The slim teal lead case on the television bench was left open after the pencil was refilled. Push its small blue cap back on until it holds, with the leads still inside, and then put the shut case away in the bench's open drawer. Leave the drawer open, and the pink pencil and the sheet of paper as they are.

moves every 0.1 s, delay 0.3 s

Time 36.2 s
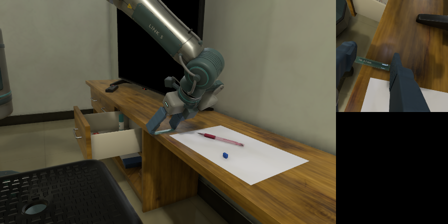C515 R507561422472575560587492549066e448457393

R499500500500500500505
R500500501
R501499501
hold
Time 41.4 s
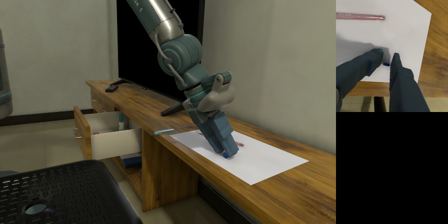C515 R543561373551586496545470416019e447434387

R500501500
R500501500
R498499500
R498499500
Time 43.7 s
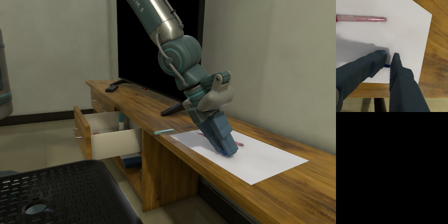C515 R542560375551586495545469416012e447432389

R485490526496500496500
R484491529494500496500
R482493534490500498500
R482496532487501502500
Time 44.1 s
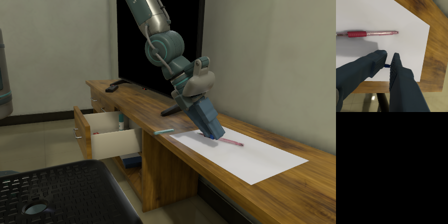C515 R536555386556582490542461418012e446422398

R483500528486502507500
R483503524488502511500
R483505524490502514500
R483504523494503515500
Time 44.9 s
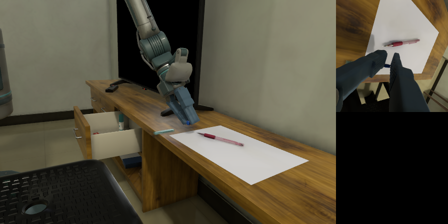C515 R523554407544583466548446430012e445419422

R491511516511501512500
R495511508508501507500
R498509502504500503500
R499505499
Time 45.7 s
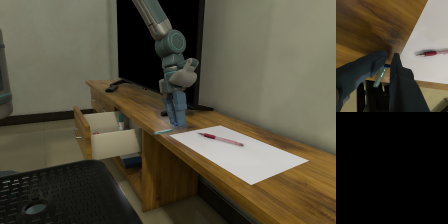C515 R515561420515596477559473424012e446424424

R499501499
R499503498
R499504498
R500504498
R500503499
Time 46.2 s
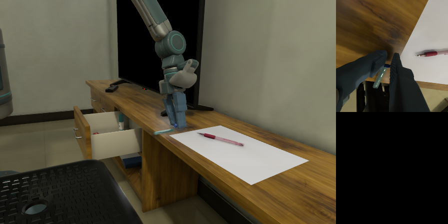C515 R515562419515596477559473424012e446425424

R500502499
R499498500
R500500499
hold
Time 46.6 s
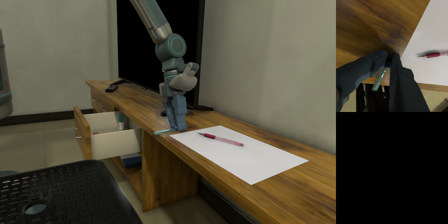C515 R515564419515596477559473424012e446427423

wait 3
R500500499500501501500
R500500499500501501504
hold
hold
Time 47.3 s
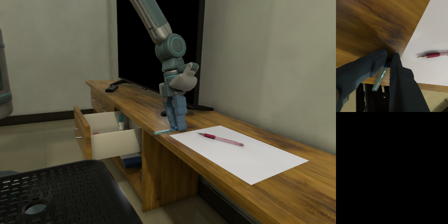C515 R515564419515596478559473424012e446427423

hold
hold
hold
R498496500
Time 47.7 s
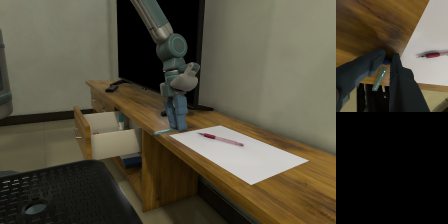C515 R515564419514596477558473423016e446427423

R498492501500498500505
R498486501500492501500
R498482501499484503515
R499483500497473504500
R501486499496465505513
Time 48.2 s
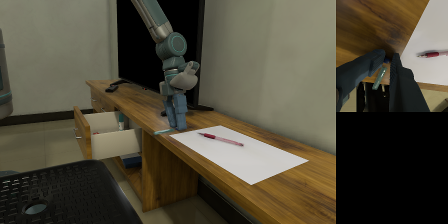C515 R515562419515596478562474426021e446425423

R501490498496460506500
R501492497495458507521
R500498498495458506500
R500503499494458506525
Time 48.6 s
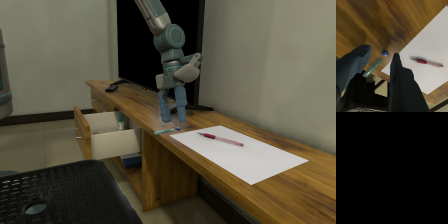C515 R515557419517596480586475455043e445420423

R500506499494459505500
R500507499494462505513
R499506499496471504500
R499503500497481503500
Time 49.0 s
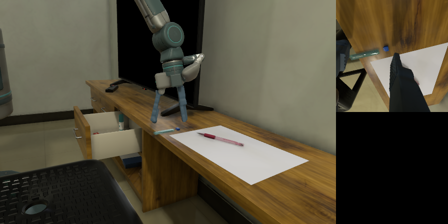C515 R516557418520597484598482513082e445418421

R499500500499490501500
hold
hold
hold
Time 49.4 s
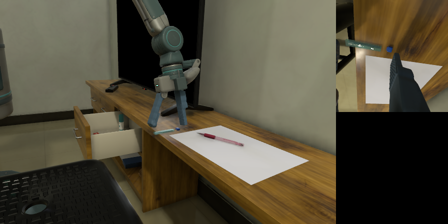C515 R516559418521597486587489548090e445420420

R499503501
R498507502
R498508502
R499505501
R498502499
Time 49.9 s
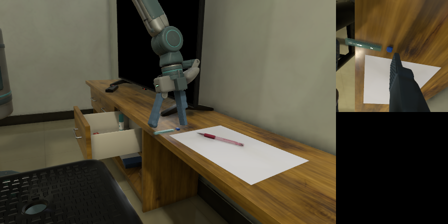C515 R516560418521597486586488549090e445420420

R497500498
R496498498501500498500
R496498498501500497500
R497498497502500496500
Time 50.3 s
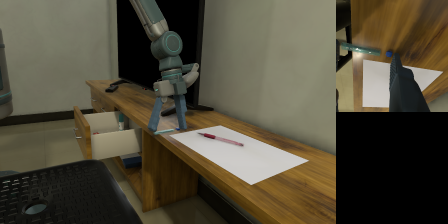C515 R515563419521597486586488549090e446423420

R497499496502500497500
R497499496501500498500
R497498497
R498498499500500499500
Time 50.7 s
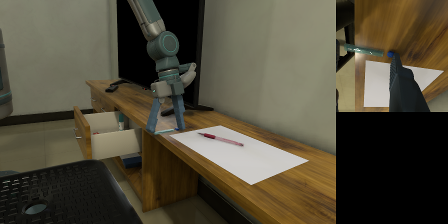C515 R514563418524596488586485549090e446421419

hold
hold
hold
R498498499
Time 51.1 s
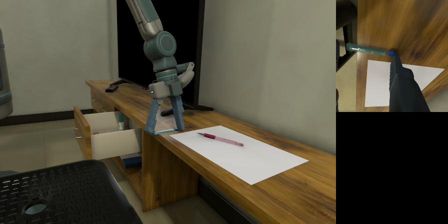C515 R514563417526596489586483549090e445420418

R498498498
R498499497
R498499497
hold
hold
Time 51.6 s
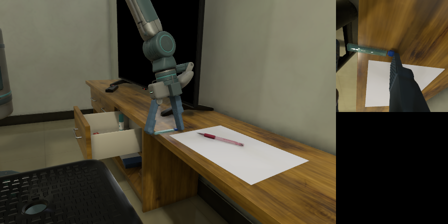C515 R513563417526596489586482549090e445420418

hold
R499499500500500500496
hold
R499498500500500500492
R499498499
R498498499
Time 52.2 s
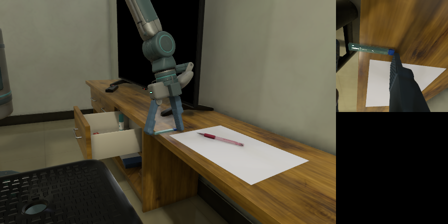C515 R513563416526596489586482549090e445420418

hold
hold
R499499500500500500493
hold
hold
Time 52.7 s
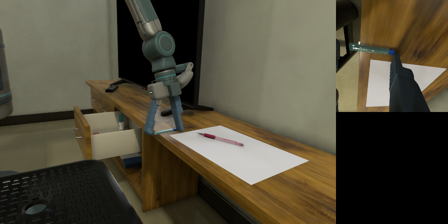C515 R513563416526596489586482549084e445419417

hold
hold
hold
R499498500500500500497
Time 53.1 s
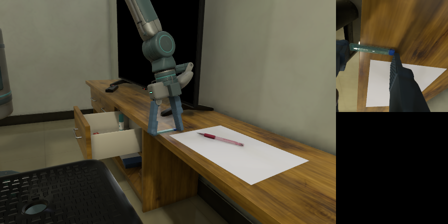C515 R513563416526596489586483549077e445420417

hold
hold
R499499499
R499500499500500499494
hold
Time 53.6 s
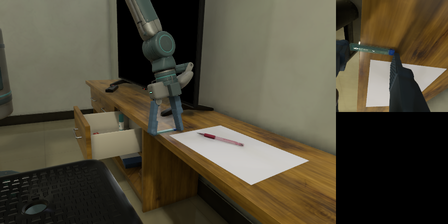C515 R513563416526596489586483549076e445419418

hold
hold
R499500500501500500500
R499500500501500500506
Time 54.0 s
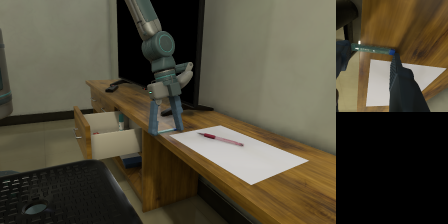C515 R513563416526596489585482549075e445419417

hold
hold
hold
hold
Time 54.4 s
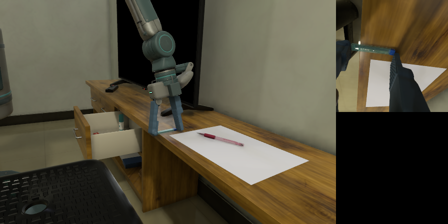C515 R513563416526596489586483549075e445419417

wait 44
R498497500
R495491502499499500500
R486481508498496501500
R474472516496492501500
R464471528494487501500
R457477539493481502500
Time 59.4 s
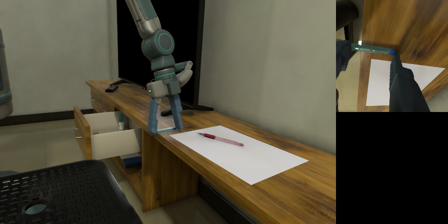C515 R511560417526596489585483551075e444416418

R455487549492476502500
R455493555493473501500
R456497558495472500500
R456498559498472500500
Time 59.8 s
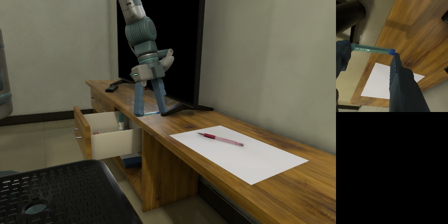C515 R497551428527595486573489568075e439405426

R456498559500471501500
R455498560502471501500
R456498560503471502500
R456498560504472502500
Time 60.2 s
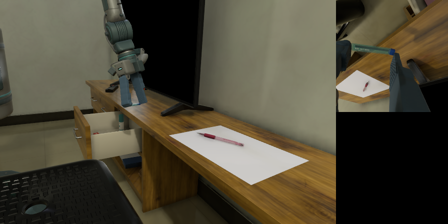C515 R479550451532594492541494591075e431399442

R456497561505472503500
R455497561505472504500
R456496561505471504500
R456497560505472504500
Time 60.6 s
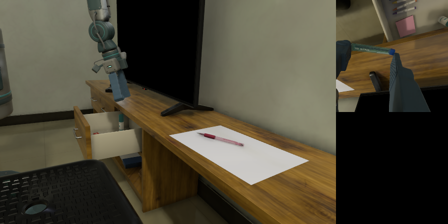C515 R461549474531595507503492600075e422395455

R457501557504476503500
R460508553502482502500
R467518545502489501500
R476528536501495501500
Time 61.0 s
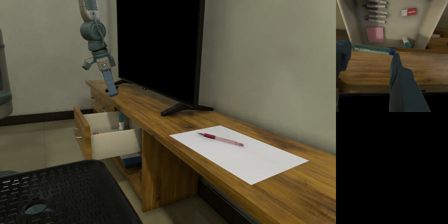C515 R440549500519595523463485592075e410394468

R488538523
R497545514
R504548507
R506547504
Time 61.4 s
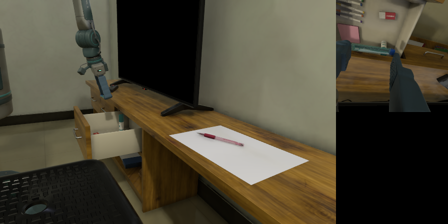C515 R430557514515596525454484587075e405401478

R507546502
R506545502
R505543502
R503539501501500499500
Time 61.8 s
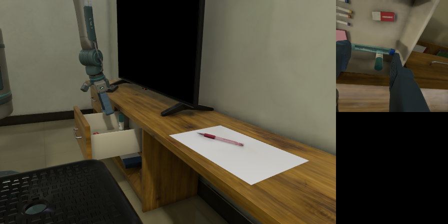C515 R430577517514596525454484587075e408419484

R501533500
R500526500
R500518500
R500511500
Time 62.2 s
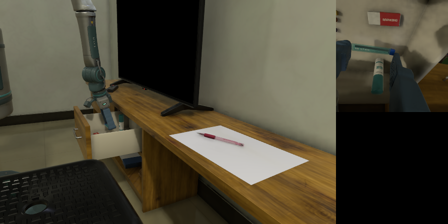C515 R432594518515595526454484587075e411437486

R500504500
hold
hold
R499499499
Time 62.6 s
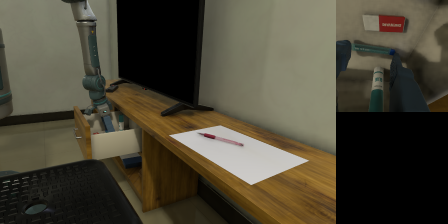C515 R432602518515595526454483587075e411446486

R499501499
R500502500
R500503500
R500503500
R499503499
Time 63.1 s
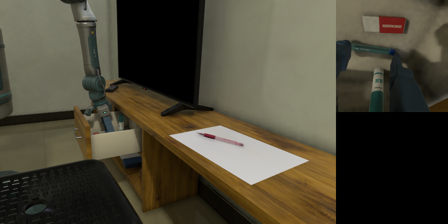C515 R432602518515595526454483587075e411447486

R499503500
R499499500
R499499500
R500499500
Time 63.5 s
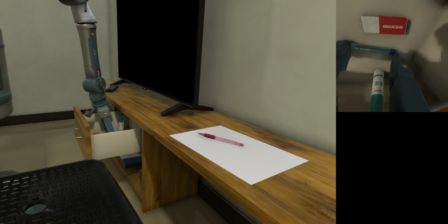C515 R432604518515595526454484587075e411448486

hold
hold
hold
R499500500501499500510
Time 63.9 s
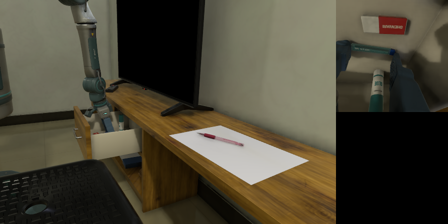C515 R432604518515595526454484587075e411448486

R499500500501499500507
R499500500
R499497501
R499494501
R499489500
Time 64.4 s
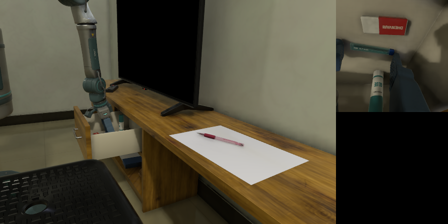C515 R432604518515595526453484587084e411449486

R499478499
R498466498
R497454497
R495448496
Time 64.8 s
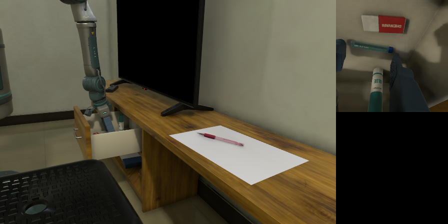C515 R432602518515595526453483587082e411447486

R494445496
R493444496
R492444496
R491444496500500500504
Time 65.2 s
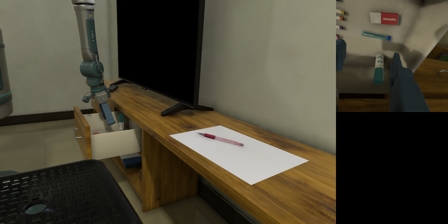C515 R431583517515595527453483587082e410431486

R489446495
R489451494500500501508
R490462495
R493475496
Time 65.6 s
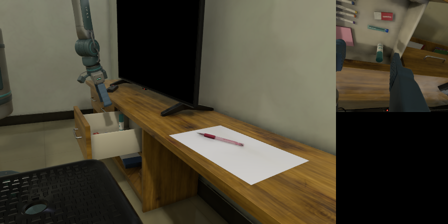C515 R428561515516595527453483587085e406409482

R495488498
hold
hold
hold
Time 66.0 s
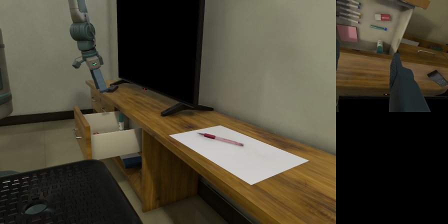C515 R425548513515595527454483587090e401394477

hold
hold
hold
hold
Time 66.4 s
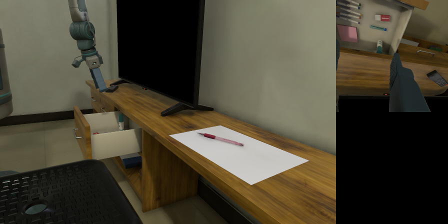C515 R425547513514595527453483587090e400394476

hold
hold
hold
hold
